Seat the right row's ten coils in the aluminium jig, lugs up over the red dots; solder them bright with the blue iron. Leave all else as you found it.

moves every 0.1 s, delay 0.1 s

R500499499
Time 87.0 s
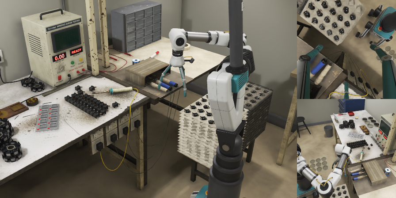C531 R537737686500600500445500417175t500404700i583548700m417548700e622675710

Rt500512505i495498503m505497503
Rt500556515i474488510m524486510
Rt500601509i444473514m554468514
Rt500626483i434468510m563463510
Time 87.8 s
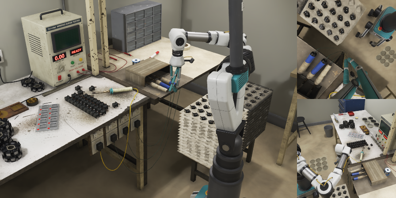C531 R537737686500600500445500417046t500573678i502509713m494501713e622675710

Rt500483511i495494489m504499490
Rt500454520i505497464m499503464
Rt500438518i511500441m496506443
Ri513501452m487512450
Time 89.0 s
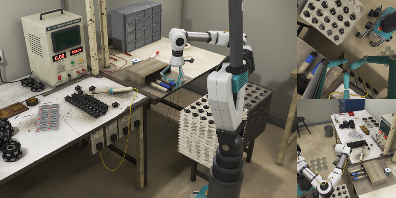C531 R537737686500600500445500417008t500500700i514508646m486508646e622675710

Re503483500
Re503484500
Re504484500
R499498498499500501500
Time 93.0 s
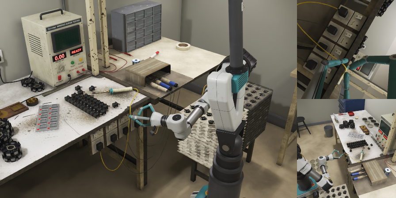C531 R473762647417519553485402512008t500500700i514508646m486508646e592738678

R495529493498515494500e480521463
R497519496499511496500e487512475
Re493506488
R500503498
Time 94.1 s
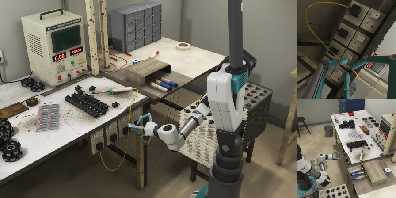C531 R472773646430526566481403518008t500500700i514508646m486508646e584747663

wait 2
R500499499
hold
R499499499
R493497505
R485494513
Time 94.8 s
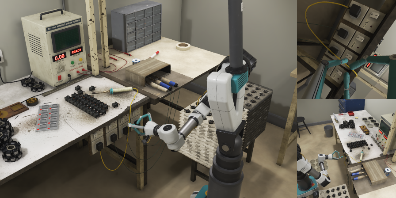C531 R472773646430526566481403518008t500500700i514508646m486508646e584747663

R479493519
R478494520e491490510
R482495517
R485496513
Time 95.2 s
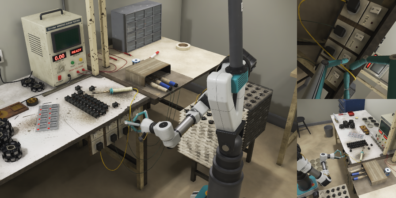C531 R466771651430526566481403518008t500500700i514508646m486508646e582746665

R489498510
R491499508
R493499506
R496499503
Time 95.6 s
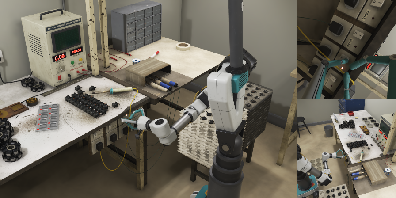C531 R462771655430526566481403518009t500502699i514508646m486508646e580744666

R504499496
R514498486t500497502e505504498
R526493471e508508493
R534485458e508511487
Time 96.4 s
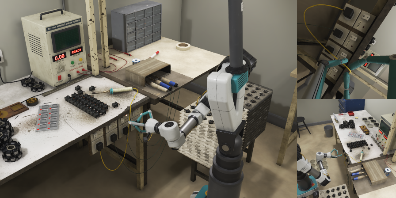C531 R474765640429526566481404518008t500500700i514508646m486508646e582748661

R511489482e504508487
hold
hold
hold
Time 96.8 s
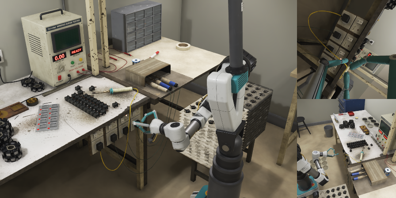C531 R479760632430526566481404518008t500500700i514508646m486508646e583751655

hold
hold
hold
R500500499
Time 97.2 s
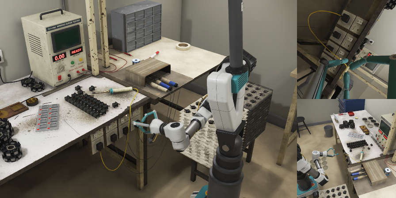C531 R479760632430526566481403518008t500500700i514508646m486508646e583751655

hold
hold
hold
hold
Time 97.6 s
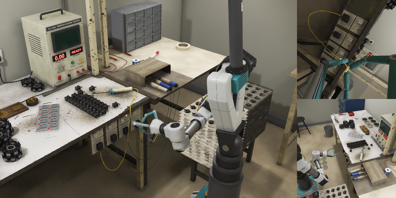C531 R479760632430526566481403518008t500500700i514508646m486508646e583751655

Rt500488504i504503513m496502513
Rt500458508i522513538m478513538
Rt500429504i549528549m451528549
Rt500430497i557533534m443533534
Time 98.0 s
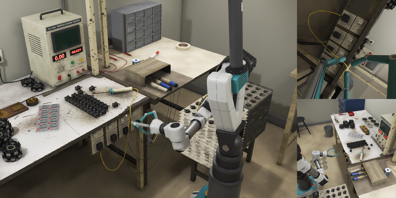C531 R479760632430526566481403518034t500481706i522513666m478513667e583751655

Rt500451491i536521512m465520512
Ri518511500m482510500
Ri507504499m493504499
hold
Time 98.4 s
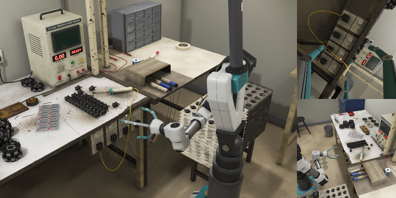C531 R479760632430526566481403518172t500405700i579546700m421545700e583751655

hold
Re509505494
Re517510486
Re524514479
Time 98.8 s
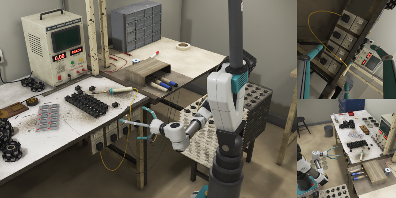C531 R479760632430526566481403518175t500404699i583548699m417548699e583751655

Re526515476
R501499499501499500500t500504500i496498500m503498500e525513478
R501499498505496499500t500510500i491495500m508495500e519507491
R501500497510493498500t500512500i489493500m511494500
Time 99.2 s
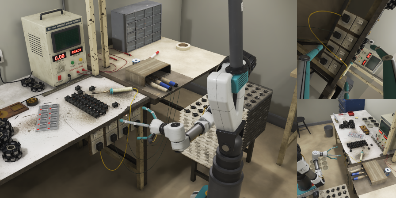C531 R479761632430526566480404518175t500405699i582548699m418547699e591756647

R501501497517488496500t500512500i489494500m510494500
R502502497522483494500t500512500i489494500m510494500
R502502498526480492500t500512500i489494500m510494500
R503502497527479492500t500512500i489493500m510494500e509479545
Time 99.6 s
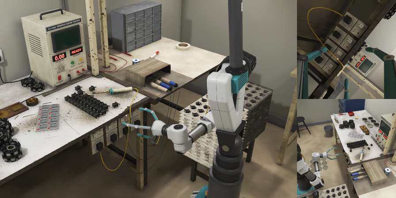C531 R479760631423519561475403499143t500422700i567539699m432539700e596755651

R502502497528479492500t500512500i489493500m510494500
R501502497528479492500t500512500i489493500m510494500
R501502498528479492500t500512500i489494500m511494500
R501502499529479492500t500512500i489494500m511494500e506470542
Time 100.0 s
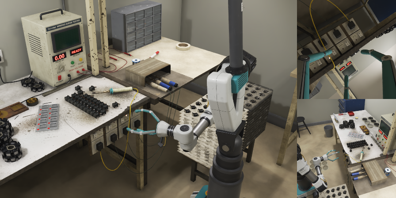C531 R479761629411510545471412462109t500439699i552530699m446531699e599748666

R501502499529479493500t500512500i489494500m511494500
R500502499529479493500t500512500i489494500m510494500
R500501499529480493500t500512500i490494500m510494500
R501501499529480494500t500512500i490494500m510494500e503464535
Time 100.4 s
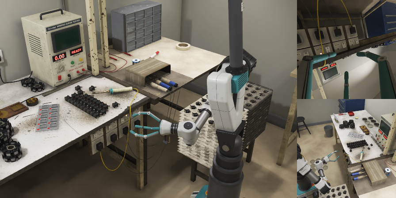C531 R478762628403507525477434429077t500455700i537522699m460523699e601738679

R501501499529479494500t500512500i490494500m510494500
R501501499529479494500t500512500i490494500m511494500
R501501499529479494500t500505500i492495500m511494500
R502500499529479495500t500505500i496498500m505498500
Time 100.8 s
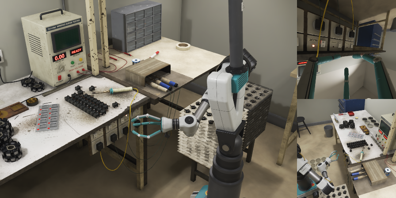C531 R478762626401510503493464407045t500472700i524514699m473515700e602726690

R502500500529479496500t500501500i500500501e501462525
R502500500529479496500t500510498i490494497m510494497
R503500500529479496500t500502500i498499500m502498500
R503500500529478497500t500507498i491495497m509495497
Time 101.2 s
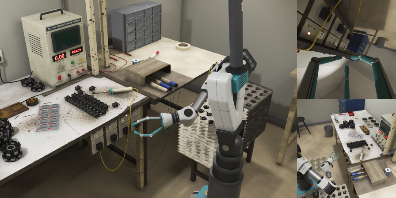C531 R479763625403517484516497401031t500478699i518511699m481511699e602714699

R504500500528478497500t500497501i504503501m496502501
R504500501528477497500e496464515
R504500500528477498500m495503502e494464514
R504500501528477498500i502501501
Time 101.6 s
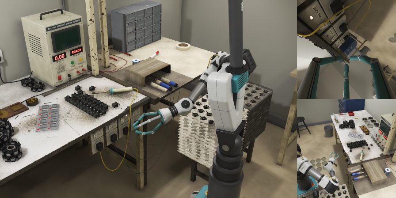C531 R481765625410529467541528413028t500479699i517510699m482510699e602703704

R505500501528476498500
R505499501527476498500
R505498501526475499500e502487504
R505498501526475499500e510501501
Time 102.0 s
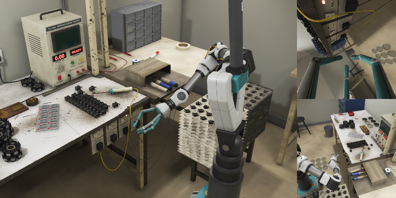C531 R483766625422544456562552441032t500478700i519512700m481511699e598691708

R506498503526474499500e509506499
R506498503526474499500e500499500
R507498502525473499500e491491502
R507498503524473499500e485486502
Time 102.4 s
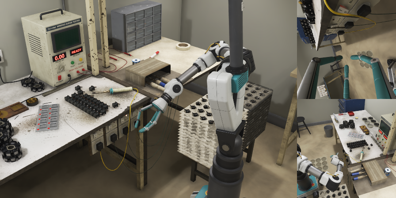C531 R486767626437559450575563480032t500478700i519512700m481511699e600690708

R507498504523473499500e482484502
R508498505523472499500
R508498505523471499500
R508497506522471499500
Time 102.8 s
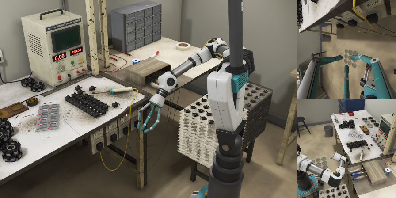C531 R489768628453573451575562522032t500478700i519512700m481511699e593685709

R507497506522471498500
R507496507521471498500
R507496507521471498500
R508496508521471497500e471479495
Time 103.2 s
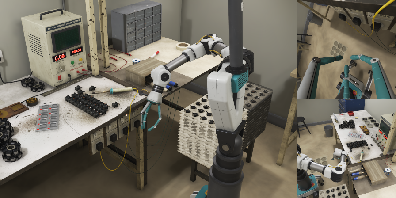C531 R493768631471586458561550561032t500478700i519512700m481511699e585679708

R508496508521470497500e469478493
R508496509520470496500e469478491
R507496509519470496500
R508496509519470496500e472486489
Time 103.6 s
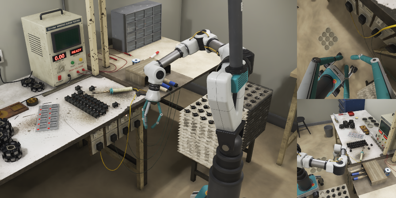C531 R497768635486595473535531588032t500478700i519512700m481511699e574672706

R507496508519471496500e473489489
R507496507517473496500e475489489
R505496506514478496500
R504497504510484497500
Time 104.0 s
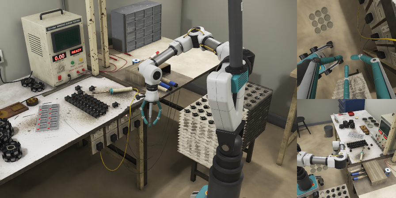C531 R500767639497600491503509600032t500478700i519512700m481511699e565667702

R503498502506491498500
R502499500
hold
hold
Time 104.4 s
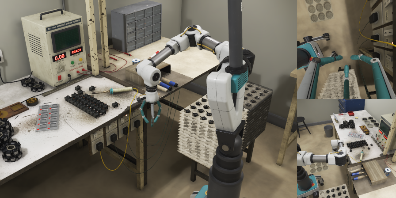C531 R501767641500600500489500599032t500478700i519512700m481511699e560664700

R500498499
R500496499e504501501
R500491499e506501500
R500485499e508498500
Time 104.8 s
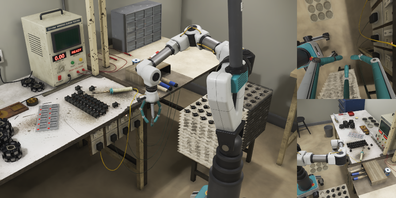C531 R501766641500600500489500599032t500478700i519512700m481511699e560664700

R500480499501500501500e509493498
R500475499e509487497
R500471499e510483497
R500467498e510481497
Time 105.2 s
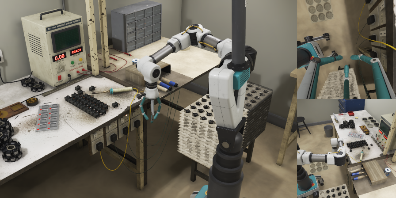C531 R501760642500600500489500599032t500478700i519512700m481511699e563662700

R500468499e509480497
R500472499e508480497
R501475498e507480497
R500475498e506480497
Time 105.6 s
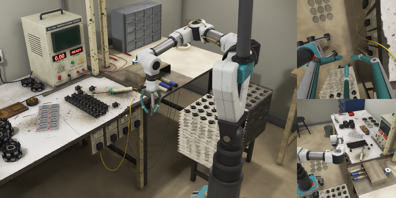C531 R501749642500600501489499599032t500478700i519512700m481511699e565655698

R500476498e506481497
R500475499e506480497
R501474499e506479497
R501472499e506477498
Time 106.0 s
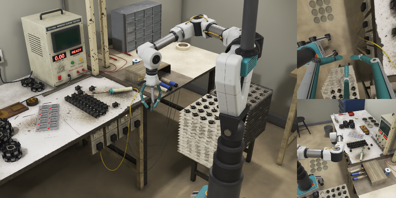C531 R501741641500600500489499599032t500478700i519512700m481511699e567648697

R500475499e505479498
R500475499e505480498
R500473498e505479498
R500471498e505476498
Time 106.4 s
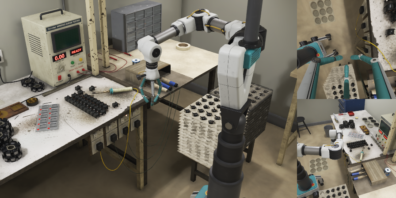C531 R501733642500600501489499599032t500478700i519512700m481511699e568640696

R501471498e505476499
R500473499e504477499
R500473499e504478499
R500473499500500499500e504478499
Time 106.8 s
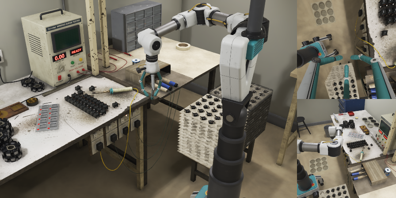C531 R501723641500600500489500599032t500478700i519512700m481511699e569632695

R501472499e504477500
R501473499e504478500
R500473499500500500500e504477500
R500472498e504477500
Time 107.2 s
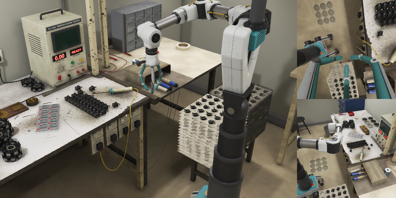C531 R501714641500600500489500599032t500478700i519512700m481511699e570624694

R500471498e504477500
R500471498e504478501
R501472499e504480501
R501476499e504482501
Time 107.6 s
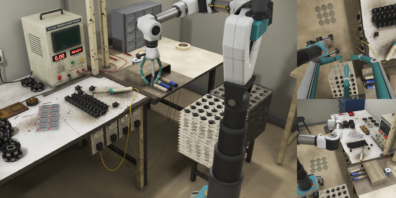C531 R501705641500600500489500599032t500478700i519512700m481511699e570616694

R501481498e503485500
R500487498e503490500
R500492498e503498500
Re503500501
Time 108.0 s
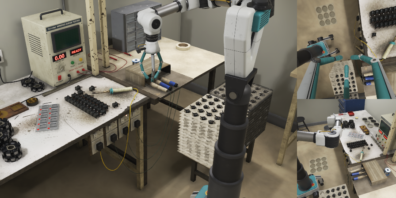C531 R501698641500600500489500599032t500478700i519512700m481511699e571610694

hold
R500498499
hold
hold
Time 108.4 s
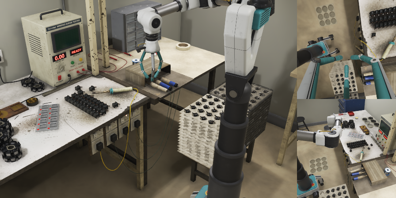C531 R501697641500600500489500599032t500478700i519512700m481511699e571610694

B502500501
B511501505
B525503512
B539505519
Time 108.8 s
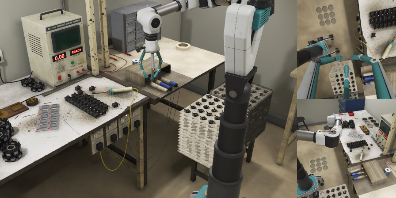C531 R500697641500600500488500599032t500478700i519512700m481511699e569610694

B550507524
B558509528
B563509530
B563509530
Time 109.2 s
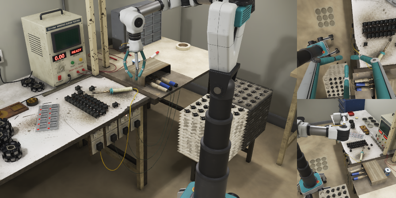C531 R477697644500600500482500598032t500478700i519512700m481511699e542610700

B558508528
B550507524
B538505518
B524503512
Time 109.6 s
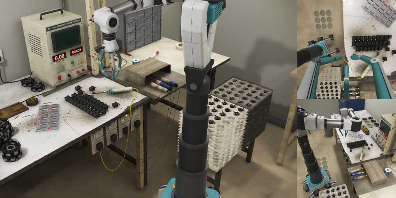C531 R448698644501600500474500597032t500478700i519512700m481511699e510610706

B511501506
B510499507
B520498516
B536497527
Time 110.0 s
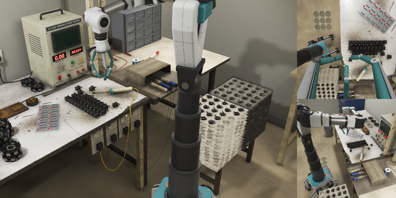C531 R441697644500600500471500596032t500478700i519512700m481511699e500610708

B549497536
B558496542
B562496546
B563497547
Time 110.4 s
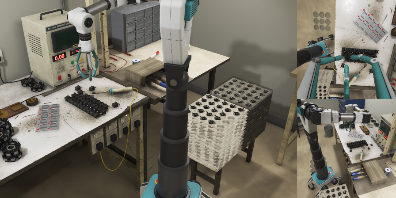C531 R418697643500600500462500593032t500478700i519512700m481511699e471610711

B559497544
B552497538
B540497530
B526498520
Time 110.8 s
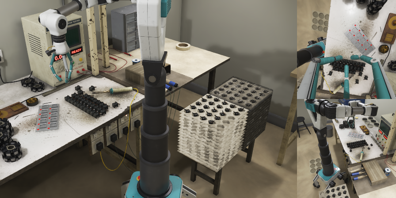C531 R390698637501600500451500587032t500478700i519512700m481511699e434610712

B511499509
hold
hold
hold
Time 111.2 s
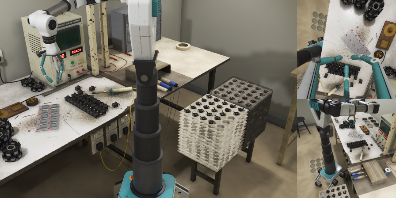C531 R382697634500600500448500585032t500478700i519512700m481511699e423610711

hold
hold
hold
hold
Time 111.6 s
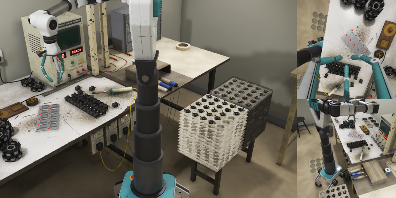C531 R382697634500600500448500585032t500478700i519512700m481511699e423610711

R505499507500501500500
R511500517500503500500
R519500532500505500500
R526500544500506500500
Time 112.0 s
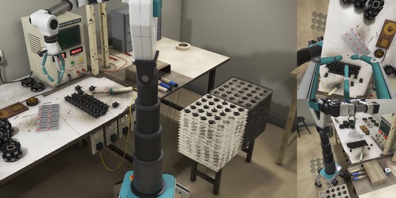C531 R383697637500600500449500586032t500478700i519512700m481511699e425610713

R530500552500508500500
R532501555500508500500
R532501556500509500500
R532501556501508500500
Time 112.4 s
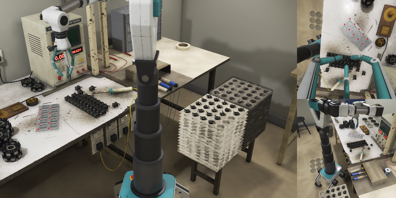C531 R393698653500600500456500590032t500478700i519512700m481511699e439609727

R532500556501509500500
R533501556501508500500
R533501557500509499500
R533501556500508499500
